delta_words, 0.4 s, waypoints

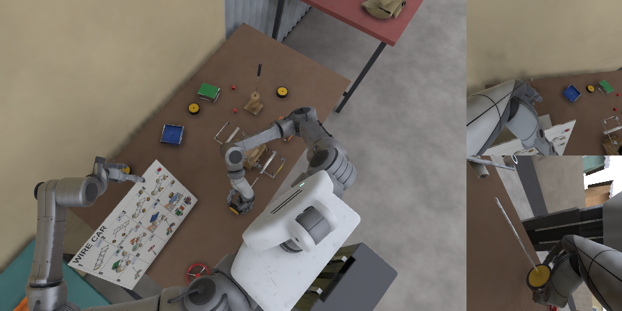R 32 1142 240, -36 78 -50, 79 -2 -61, 34, tips 13 15 134, 16 81 135, 7 49 67, -11 47 60. L -325 908 309, 66 70 25, 71 -49 -50, 73, tips 9 10 133, 16 -112 134, 7 -47 80, -11 -43 71. Base. Camera 1204, 1 93 38, 100 -1 0

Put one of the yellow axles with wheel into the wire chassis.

R right 9 down 3 away 11 tipnear 1 cw 1 close 15t500532493i504469491m500500500r500499500 L right 0 tipaway 0 close 1t500500500i500500500m500500500r500500500
